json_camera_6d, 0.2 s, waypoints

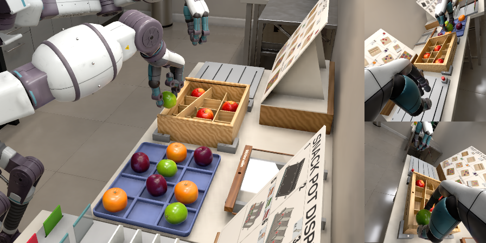R -41 -70 1166, 0 86 50, 64 -39 67, 24, tips 21 28 153, 22 87 154, 9 56 78. L 48 -302 1512, 1 87 50, -45 -44 77, 16, tips 22 -40 153, 34 -76 155, 9 -76 154. Base. Camera 1459, -1 -86 -50
{"right": {"position": [-0.041, -0.070, 1.166], "rotation": [-0.770, -0.321, 0.551, 0.637, -0.387, 0.666], "gripper": 0.024, "thumb": [0.021, 0.028, 0.153], "index": [0.022, 0.087, 0.154], "middle": [0.009, 0.056, 0.078]}, "left": {"position": [0.048, -0.302, 1.512], "rotation": [-0.891, 0.234, -0.388, -0.453, -0.443, 0.773], "gripper": 0.016, "thumb": [0.022, -0.040, 0.153], "index": [0.034, -0.076, 0.155], "middle": [0.009, -0.076, 0.154]}, "base": [0.000, 0.000, 0.000]}

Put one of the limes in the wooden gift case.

{"right": {"position": [-0.018, -0.093, 1.206], "rotation": [-0.792, -0.301, 0.531, 0.610, -0.403, 0.682], "gripper": 0.009, "thumb": [0.022, 0.038, 0.151], "index": [0.024, 0.077, 0.152], "middle": [0.009, 0.056, 0.078]}, "left": {"position": [0.048, -0.303, 1.512], "rotation": [-0.892, 0.234, -0.388, -0.453, -0.442, 0.774], "gripper": 0.016, "thumb": [0.022, -0.040, 0.153], "index": [0.034, -0.076, 0.155], "middle": [0.009, -0.077, 0.154]}, "base": [0.000, 0.000, 0.000]}
